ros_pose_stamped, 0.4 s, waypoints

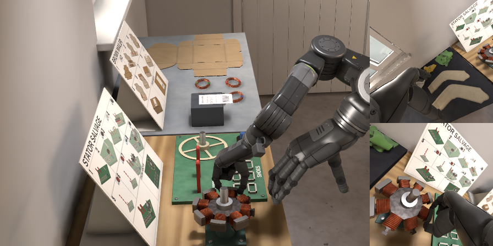R 635 -133 94, 0 0 -100, 96 -27 0, 20, tips 15 22 124, 15 70 125, 6 43 74, -10 40 66, -21 39 59. L 527 283 360, 0 0 -100, -100 0 0, 96, tips 15 12 123, 21 -106 124, 4 -106 125, -13 -107 122, -28 -104 102. Base. Camera 723 1145 939, 1 -89 -45, -100 1 -5
right_pose: {position: {x: 0.6346, y: -0.1326, z: 0.0938}, orientation: {x: -0.798, y: -0.603, z: 0.000, w: 0.001}}
right_gripper: {position: 0.0200}
right_thumb: {thumb_x: 0.0149, thumb_y: 0.0216, thumb_z: 0.1243}
right_index: {index_x: 0.0151, index_y: 0.0697, index_z: 0.1254}
right_middle: {middle_x: 0.0064, middle_y: 0.0435, middle_z: 0.0738}
right_ring: {ring_x: -0.0098, ring_y: 0.0398, ring_z: 0.0658}
right_little: {little_x: -0.0215, little_y: 0.0388, little_z: 0.0594}
left_pose: {position: {x: 0.5273, y: 0.2829, z: 0.3601}, orientation: {x: 0.707, y: -0.707, z: -0.002, w: 0.002}}
left_gripper: {position: 0.0960}
left_thumb: {thumb_x: 0.0151, thumb_y: 0.0120, thumb_z: 0.1231}
left_index: {index_x: 0.0211, index_y: -0.1057, index_z: 0.1242}
left_middle: {middle_x: 0.0040, middle_y: -0.1062, middle_z: 0.1253}
left_ring: {ring_x: -0.0125, ring_y: -0.1069, ring_z: 0.1215}
left_little: {little_x: -0.0281, little_y: -0.1044, little_z: 0.1022}
base: {forward: 0.0000, left: 0.0000, turn_left: 0.000}

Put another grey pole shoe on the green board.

right_pose: {position: {x: 0.6290, y: -0.1309, z: 0.0932}, orientation: {x: -0.822, y: -0.570, z: -0.001, w: 0.000}}
right_gripper: {position: 0.0024}
right_thumb: {thumb_x: 0.0170, thumb_y: 0.0400, thumb_z: 0.1201}
right_index: {index_x: 0.0174, index_y: 0.0525, index_z: 0.1212}
right_middle: {middle_x: 0.0065, middle_y: 0.0436, middle_z: 0.0687}
right_ring: {ring_x: -0.0098, ring_y: 0.0402, ring_z: 0.0607}
right_little: {little_x: -0.0205, little_y: 0.0402, little_z: 0.0554}
left_pose: {position: {x: 0.5274, y: 0.2827, z: 0.3600}, orientation: {x: 0.707, y: -0.707, z: -0.001, w: 0.000}}
base: {forward: 0.0002, left: 0.0001, turn_left: 0.000}
